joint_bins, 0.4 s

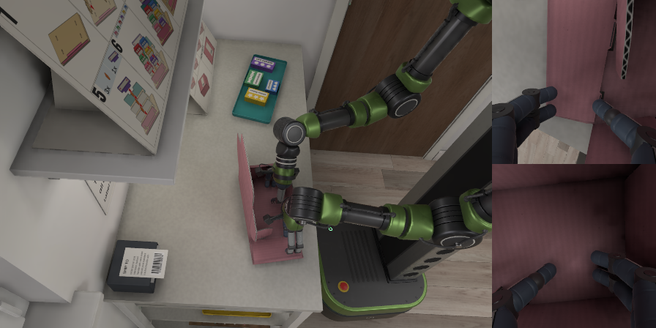R joints -15 7 82 38 -76 94, 515 -40 821, 14 -1 -99, 7 -100 2, 40, tips 0 -29 146, 12 28 146, -12 29 146. L joints -12 6 88 21 -87 107, 487 131 829, -2 30 -95, 8 -95 -30, 41, tips 0 31 146, 12 -28 147, -12 -28 146. Torso joints 709. Base. Camera 711 508 1823, -10 -55 -83, -99 8 7

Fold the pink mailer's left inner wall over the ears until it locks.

128 128 128 128 128 128 77 128 128 128 128 128 128 128 128 128 135 127 136 144 124 124 78 128 126 127 128 128 128 128 128 128 128 128 128 128
